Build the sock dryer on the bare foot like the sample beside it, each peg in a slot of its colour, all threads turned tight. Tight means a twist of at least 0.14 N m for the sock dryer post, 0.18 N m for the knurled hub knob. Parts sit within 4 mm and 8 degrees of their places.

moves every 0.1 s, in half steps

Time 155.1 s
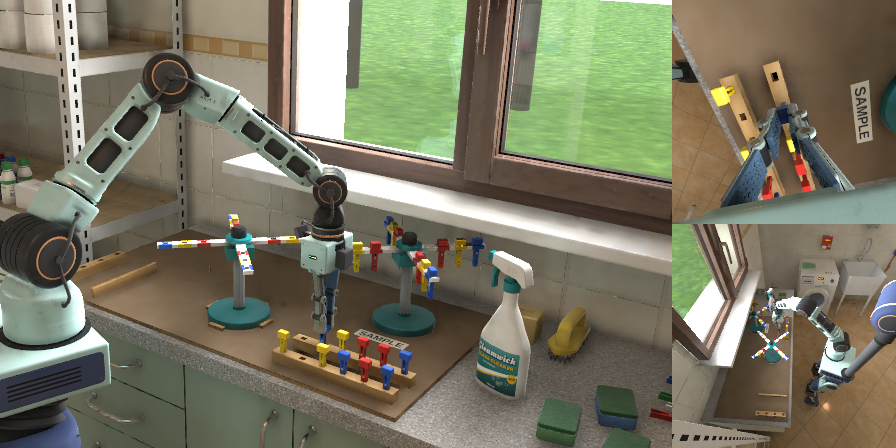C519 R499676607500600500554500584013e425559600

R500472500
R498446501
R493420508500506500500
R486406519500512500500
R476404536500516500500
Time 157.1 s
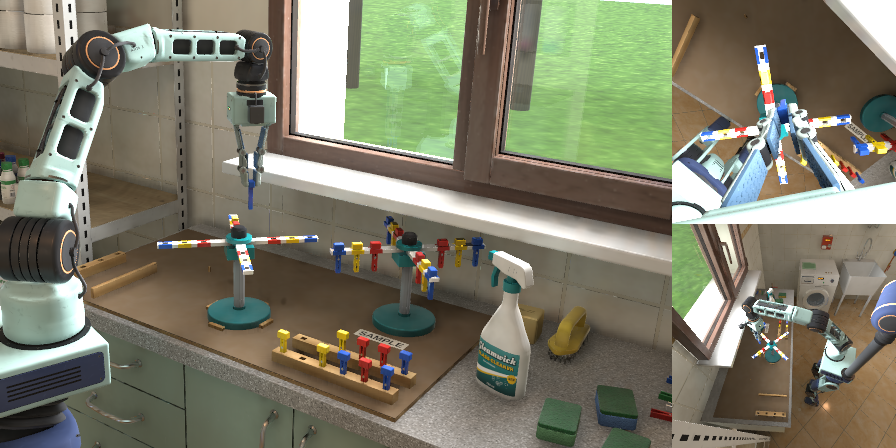C519 R454620670500600499594500534013e390553610

R445516578500518500500
R452534570502516499500
R468546545503510501500
R487544518501506502500
R499528503
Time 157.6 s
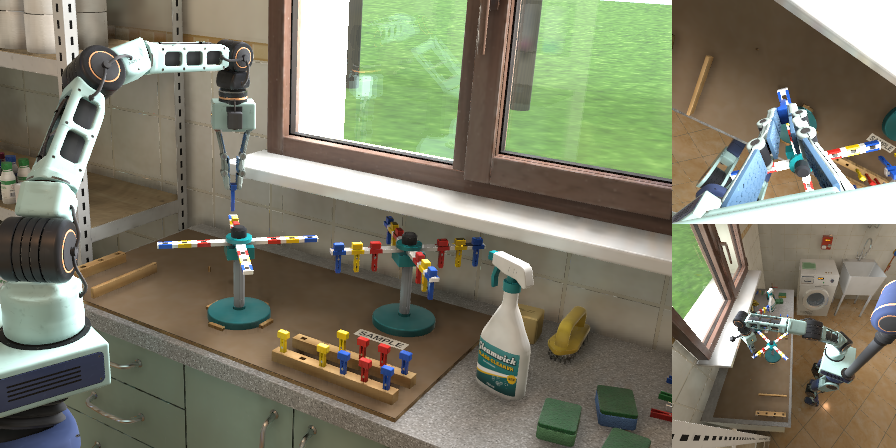C519 R443629685500600499597500522013e387561617

hold
hold
hold
R500510500
R503524501
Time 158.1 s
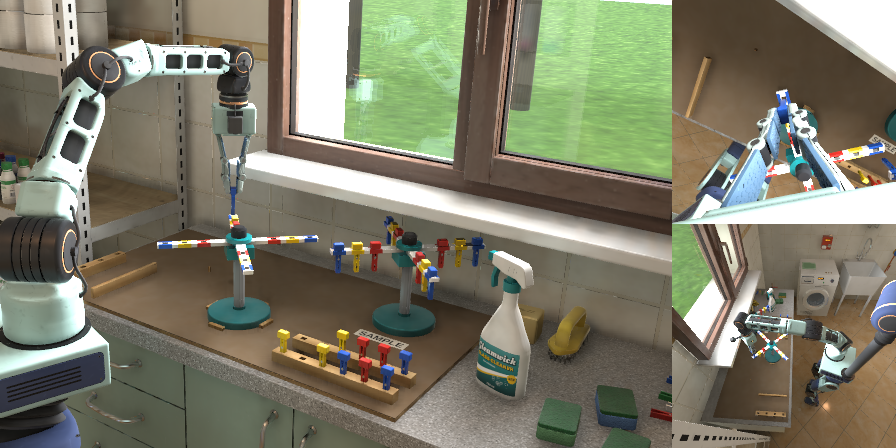C519 R443631685500600500598500522013e387561618

R503536501
R503540501502502499500
R500550500
R501556502
R501556502
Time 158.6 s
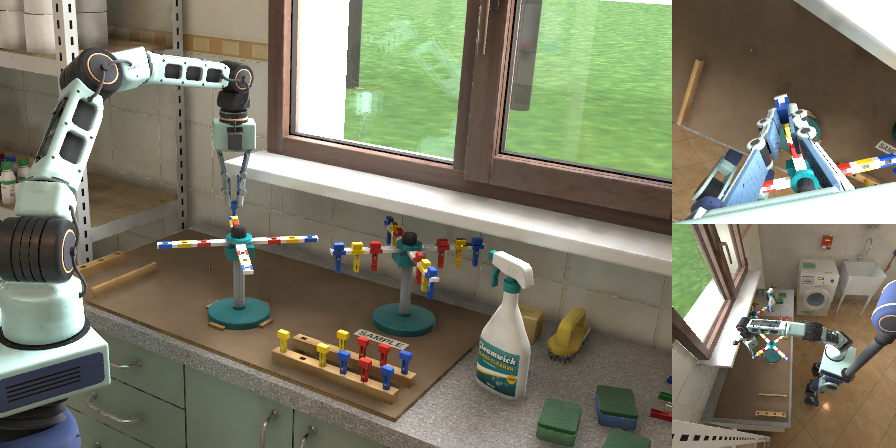C519 R444640685500600501598500521013e386562619

R501548502
R502532499
R502520499
hold
hold
R502508499
